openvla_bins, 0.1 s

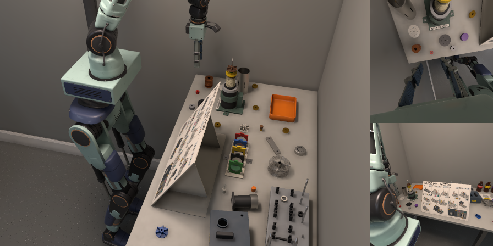R 58 -281 1705, 2 74 67, -18 66 -73, 56. Base. Camera 1109, 0 -75 -66

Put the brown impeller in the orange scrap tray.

132 116 115 128 123 123 103 128 128 128
